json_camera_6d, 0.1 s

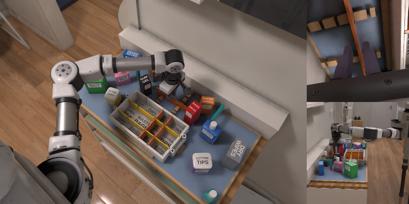R 77 -29 980, 3 51 86, -63 68 -38, 19. Base. Camera 908, -3 -51 -86
{"arm": {"position": [0.077, -0.029, 0.980], "rotation": [0.773, 0.536, -0.339, -0.634, 0.676, -0.376], "gripper": 0.019}, "base": [0.000, 0.000, 0.000]}

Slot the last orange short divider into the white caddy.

{"arm": {"position": [0.078, -0.021, 0.992], "rotation": [0.773, 0.536, -0.339, -0.633, 0.677, -0.375], "gripper": 0.019}, "base": [0.000, 0.000, 0.000]}
